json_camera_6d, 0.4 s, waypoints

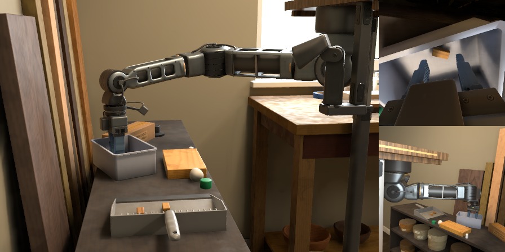R -225 84 1338, 0 98 21, -41 -19 89, 52. Camera 422, 0 -98 -22
{"arm": {"position": [-0.225, 0.084, 1.338], "rotation": [-0.912, 0.090, -0.400, -0.410, -0.190, 0.892], "gripper": 0.052}}

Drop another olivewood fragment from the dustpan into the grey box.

{"arm": {"position": [-0.202, 0.029, 1.279], "rotation": [-0.922, 0.085, -0.378, -0.387, -0.192, 0.902], "gripper": 0.052}}
